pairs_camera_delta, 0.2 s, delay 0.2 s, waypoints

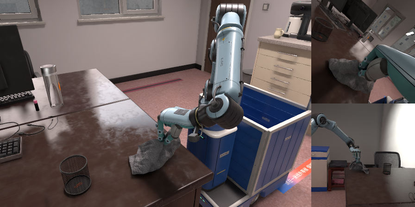R 27 125 750, -24 71 66, -76 -56 33, 0, tips 17 45 149, 29 58 149, 7 59 149, -12 51 67, -26 49 61. Camera 558, 0 -89 -45

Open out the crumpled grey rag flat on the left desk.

position x=+38 y=+56 z=-25 rotation rx=+9.0 ry=-4.7 rz=+7.2 grip=+1 thumb thumb_x=+2 thumb_y=+20 thumb_z=-7 index index_x=-3 index_y=-9 index_z=-4 middle middle_x=-1 middle_y=-8 middle_z=-4 ring ring_x=+0 ring_y=+0 ring_z=+0 little little_x=+0 little_y=+0 little_z=+0
